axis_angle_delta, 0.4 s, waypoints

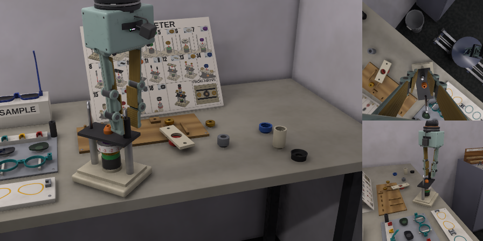R 664 263 164, 0 0 -100, -100 -9 0, 35. Base. Camera 194 -435 547, 61 67 -42, 74 -67 -1

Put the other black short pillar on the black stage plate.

position: 0.0 0.2 2.9
base: 0.0 0.0 0.0
